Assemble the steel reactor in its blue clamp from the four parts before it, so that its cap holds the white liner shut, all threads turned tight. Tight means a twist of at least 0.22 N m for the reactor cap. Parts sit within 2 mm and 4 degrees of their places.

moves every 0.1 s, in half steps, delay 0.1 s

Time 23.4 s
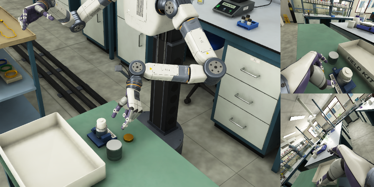C535 R394637576554515417417492444096t515488623i521606624m504606625r487607622l472604602e409685691 L489710500445576465446500584044t515493624i515413626m507456572r490460564l478461557e584675546

L566532509500488500500r500500502
L545528503500492500500m499500501
L527524499500494500500l500500501
L513514499501496498500
hold
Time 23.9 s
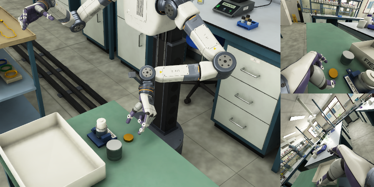C535 R394637576554515417417493445096t515488623i521606624m504606625r487607622l472604602e409685691 L499716500448576461440500580044t515493624i515413626m506456574r490460566l479461559e591671549

hold
hold
L488522491t499495500i500503500
L478540482
L476544481t500496500i500503500
L481534485t500496500i500504500e479524503
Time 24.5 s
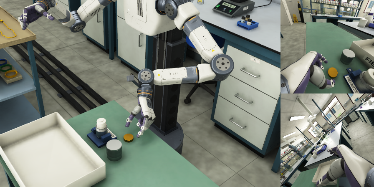C535 R394637576554515417417493445096t515488623i521606624m504606625r487607622l472604602e409685691 L497722498448576461440500580038t515489624i515416626m506456574r490460566l478461559e587677550

L488524491e485514500
L493514494t500497500i500504500e489508501
Lt500497500i500505500
Lt500497500i500505500
Lt500496500i500505500
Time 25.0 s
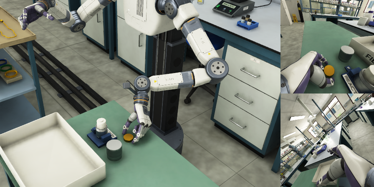C535 R394637576554515417417492445096t515488623i521606624m504606625r487607622l472604602e409685691 L494726496448576461440500580033t515486624i515421626m506456574r490460566l478461559e584679550

Lt500496500i500506500
Lt499496500i500506500
Lt499496500i500507500
L498502499t499496500i500507500
Lt499495500i499503499
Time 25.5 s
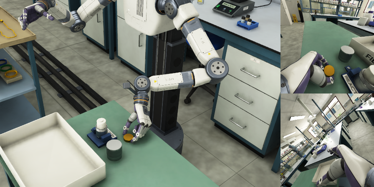C535 R394637576554515417417493445096t515488623i521606624m504606625r487607622l472604602e409685691 L494726496448576461440500580025t516481625i515428626m506456574r490460566l478461559e584679550

Lt500495499i500507498
L500496500t500488497i501515496m501500497r500500497l501500498
L500482500t501481495i503521494
L494460498500502500500t501482496i502518495m500500497r500500497l501500497
L488436499500506500500t501489498i502511497m500500497r500500497
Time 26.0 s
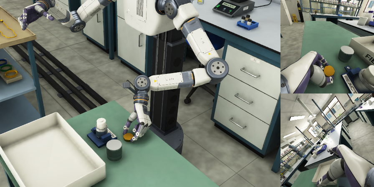C535 R394637576554515417417493445096t515488623i521606624m504606625r487607622l472604602e409685691 L494724496448576461440500580022t515480624i515430625m507456571r490460564l479461557e585678550

L473418499500512500500t501490499i501510498m500500497r500500497l500500498e497470472
L459408500500514500500t501488498i502513497m500500497r500500497l500500498e483474469
L440412499500514500500t502485498i502515497m500500497r500500497l500499498e464492470
L428424500500514500500t502483497i503517496m500500497l500499498e445510473
L421444500500514500500t502481496i503518495m500500497r500499497l500499498e433520478
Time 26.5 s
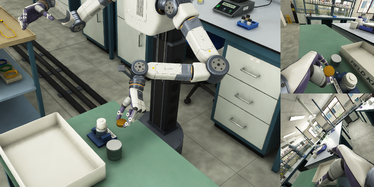C535 R394637576554515417417492445096t515488623i521606624m504606625r487607622l472604602e409685691 L486705496445576466448500585023t515481624i515430625m507456567r490460560l479460554e581674544

L421470500499512502500t502479495i503520494m500500497l500499498e431526488
L438498500499508502500i502520494m500499498l500499498e445524496
L460516502500506500500r500499499
L481518501500504500500m500499499
L494508500
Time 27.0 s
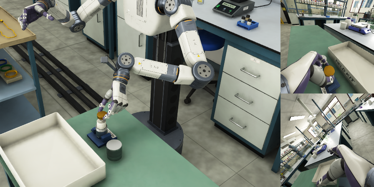C535 R394637576554515417417493445096t515488623i521606624m504606625r487607622l472604602e409685691 L468699497442577472456500590022t515480624i515430625m507455563r490459557l478459551e566680541

Lr499498499
hold
hold
L500504500
L502508499
L502512501
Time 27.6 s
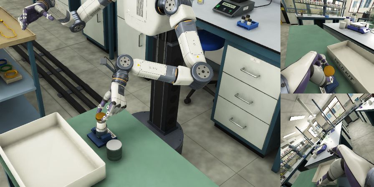C535 R394637576554515417417493445096t515488623i521606624m504606625r487607622l472604602e409685691 L467701497442576472456500590023t515480624i515430625m507455563r490457556l478458551e566681542

L502510501
L500510500
L500510500
L500508500
L500504500
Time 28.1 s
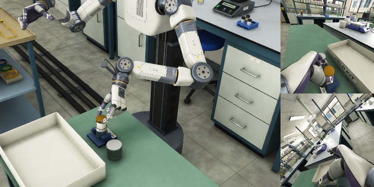C535 R394637576554515417417493445096t515488623i521606624m504606625r487607622l472604602e409685691 L468703497442576472457500590023t515480624i515430625m507455563r490457556l478458551e566681542

L502502501
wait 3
Lt501489498i501510498
Lt499500500i500501500
L500500500t500502500i500498500
L500496500t500504500i500496500
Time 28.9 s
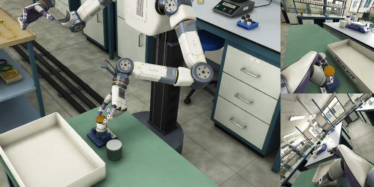C535 R394637576554515417417493445096t515488623i521606624m504606625r487607622l472604602e409685691 L468704497442576472456500590025t516481625i515429626m507455563r490457556l478458551e566681543

L502486499500498500500t500509500i500489500m500501503r500501502l500501501
L507472498502496499500t499516500i500481500m500501506r501503503l501503503
L512464493508490492500t499511500i500486500r500501505l501502505
L514466485514484485500m500500506r500501503l501501503
L515472473518480480500m500500505r500499504l500500502e455484476
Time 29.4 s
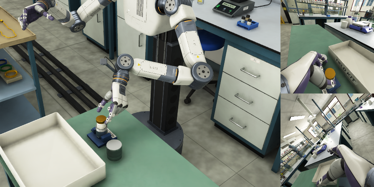C535 R394637576554515417417492445096t515488623i521606624m504606625r487607622l472604602e409685691 L470698496446579472452498588048t515496625i515411626m507456568r490459560l479461555e563680540

L517480465520480478500m500501505r500500504l500499503e453480475
L519490459520478478500
L519500458520478480500l500500502
L515506456518478480500r500501501l500500501
L513512458518478480500r500501501l500500501
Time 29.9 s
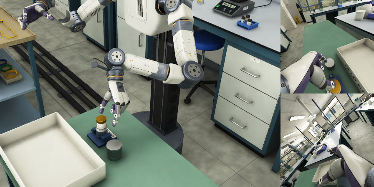C535 R394637576554515417417493445096t515488623i521606624m504606625r487607622l472604602e409685691 L475695486467592479435494576048t515496625i515410626m507457574r490459564l478460558e550676535

L513516458520478480500r500501501l501500501
L513520458520478478500r500500501
L513524460518478478500
L512528464518480480500
L507530473517482484500
